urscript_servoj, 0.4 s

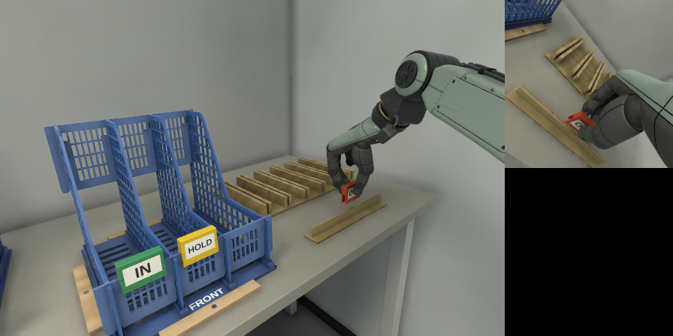R joints 24 -8 117 11 -70 -35, 499 -145 83, 6 -21 -98, 99 11 4, 8, tips 19 43 149, 31 69 150, 8 69 150, -13 50 68. Torso joints 675. Camera 134 346 325, 80 -52 -31, -56 -83 -5
servoj([0.4253, -0.1446, 2.0473, 0.1840, -1.2164, -0.6022])
rq_move(238)
set_thumb([0.019, 0.043, 0.149])
set_index([0.031, 0.069, 0.150])
set_middle([0.008, 0.069, 0.150])
set_ring([-0.013, 0.050, 0.068])
set_torso([0.675])

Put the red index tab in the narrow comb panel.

servoj([0.2428, -0.1679, 2.2082, 0.0505, -1.3326, -0.4026])
rq_move(255)
set_thumb([0.020, 0.054, 0.146])
set_index([0.030, 0.063, 0.148])
set_middle([0.008, 0.065, 0.148])
set_ring([-0.013, 0.051, 0.067])
